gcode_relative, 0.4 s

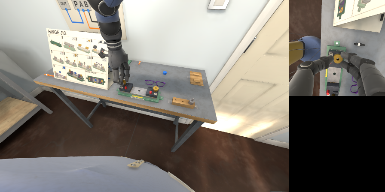R 472 300 82, 1 -1 -100, 99 15 1, 19, tips 0 -20 176, 15 20 178, -15 21 178. Base. Camera 127 30 426, 61 25 -75, 38 -93 0

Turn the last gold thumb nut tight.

G91 G1 X0.9 Y1.9 Z-0.3 A0.3 B0.0 C-43.6 S3.4
M100 (index) 0.0 -0.9 0.7
